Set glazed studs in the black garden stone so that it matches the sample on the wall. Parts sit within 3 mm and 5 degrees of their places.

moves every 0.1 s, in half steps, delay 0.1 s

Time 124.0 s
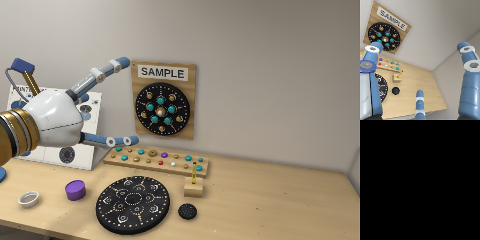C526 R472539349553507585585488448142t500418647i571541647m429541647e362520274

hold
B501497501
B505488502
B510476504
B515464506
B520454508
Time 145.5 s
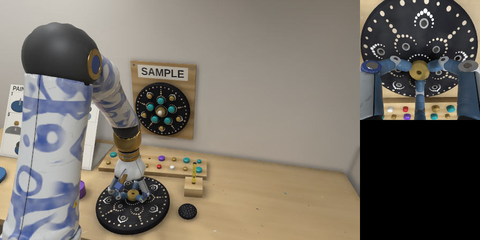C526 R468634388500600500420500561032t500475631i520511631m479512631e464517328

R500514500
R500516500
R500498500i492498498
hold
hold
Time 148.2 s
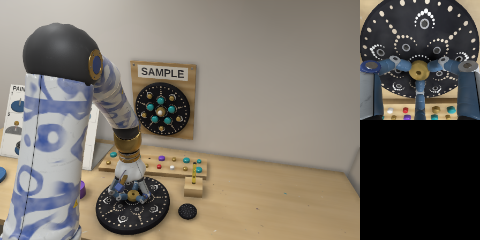C526 R468635388500600500420500561032t500475631i520512631m479512631e464517329

R500512500
R499514499
R500498500
Ri495498500m509495496
hold
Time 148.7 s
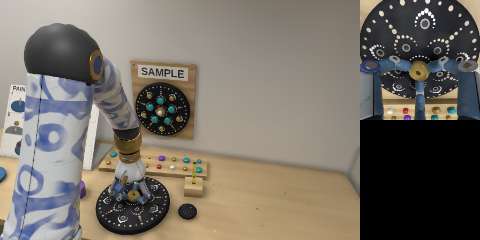C526 R468635388500600500420500561032t500474631i520511631m479512631e464517329

Ri494496497m509494494
hold
hold
R497500500500500497500
R497500500500500489500
R496500501500500480500
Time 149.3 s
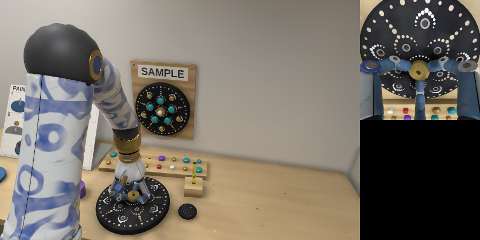C526 R468635388501600500420501561032t500474631i520511631m480512631e464517329

R496500501500500477500
R497502500500500480500
R497504500m508494495
R500506500
R500508500
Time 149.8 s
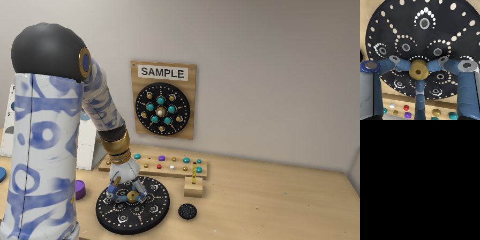C526 R468636388516599500421513561032t500474631i520511631m480512631e459517330

R500508500
R500506500
hold
hold
R500500500
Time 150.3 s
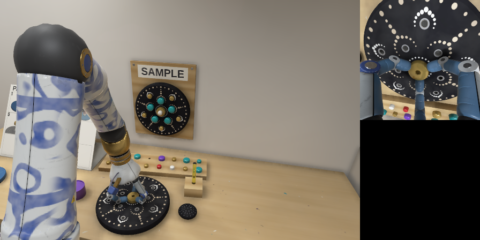C526 R468637388515599500421513561032t500474631i520511630m479511631e459517331

hold
hold
hold
R500500500
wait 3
Rt500505498i495497498m506495496
Rt500502499i498499499m502498499
Rt500499500i501500500m499500500
Ri501501500m499501500
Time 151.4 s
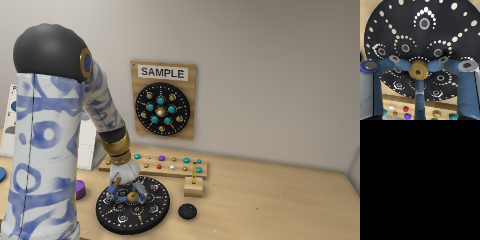C526 R468637388515599500421513561032t500474631i520511631m479511631e459517331

Rt500498500i502501500m498501500
Rt500498500i502501500m498501500
Rt500498500i502501500
Rt500499500
R500498500i502501501
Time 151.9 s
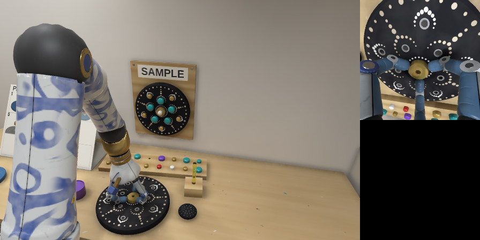C526 R468637388515599500421512561038t500471631i522512630m477513631e459517331

R500488500i502501501
R499478501t500499501i501501502m501500501
R496476513503506500500t500502501i499500501m502500501
R490478524504512501500
R484480535510520504500
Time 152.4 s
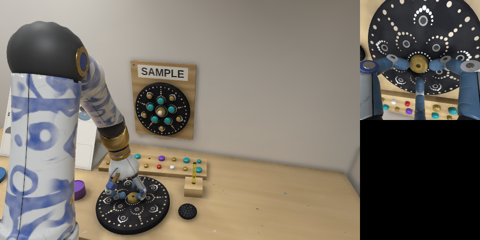C526 R467633390515599501423512563038t500471632i523513632m478513632e459516329

R482482541516524504500
R480486545518528504500t500504499i496498498m504498498
R480488545518528507500t500501500i500499500m500499500
R479490549520528509500t500503499i496498498m504497498
R480492548520528509500t500501500i501501501m498501501
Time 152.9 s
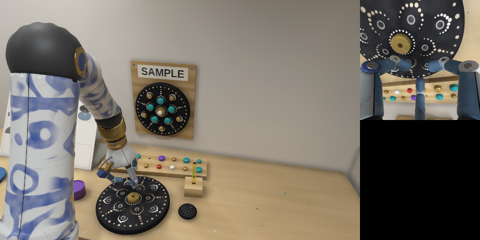C526 R462629401512599511439498580032t500474632i521512631m480512631e457517330

R479496549516530510500
R477498551511532511500t500500501i502501502
R476500555503532511500
R476502555496530513500
R477506554490530513500
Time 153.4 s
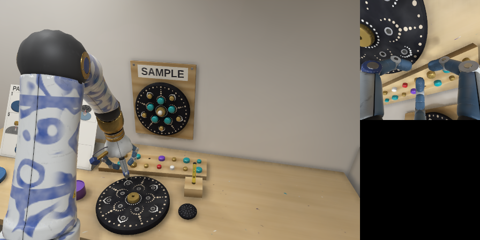C526 R456628415507598516464487593034t500475633i521513633m478513632e456520336

R479508552487532510500
R479510552486530508500
R480512551487530507500
R483514545489526506500
R483516537493520504500
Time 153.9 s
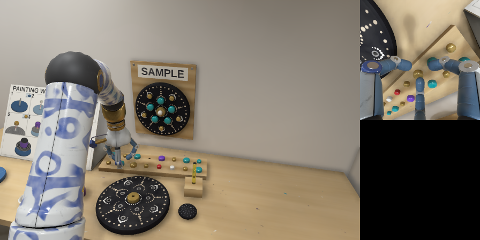C526 R450630428502600503492497600034t500475633i522513633m478513632e456530352

R489514528497512503500
R491512520499504501500
R494506511
hold
hold
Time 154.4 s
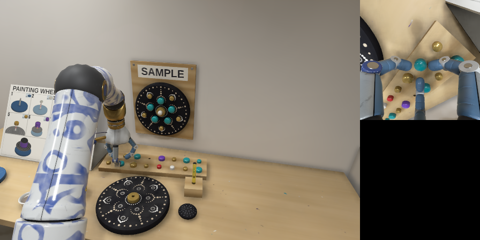C526 R448633434500600500499500600034t500475633i522513633m478513632e454537360

hold
R500514500
R500526500
R501528499
R501520499
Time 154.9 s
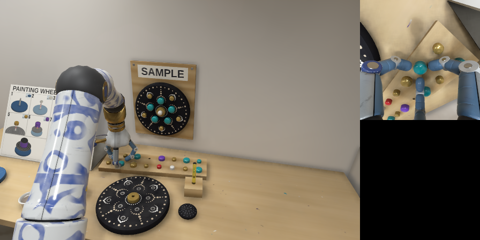C526 R448637434500600500499500600034t500475633i522513633m478513632e454538361

hold
hold
Rt500504500i498499500m502499500
Rt500506500i496497500m504498500
hold
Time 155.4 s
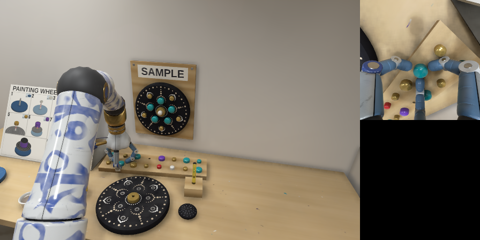C526 R448638434500600500499500600032t500477633i521512632m479512632e454539361

Rt500504500i496498500m504498500
Ri497498500m504498500
Rt500500498i497498498m503498498
R500502500t500503496i493496495m507496495
Rt500506495i490494493m510494493
Rt500506497m509495494
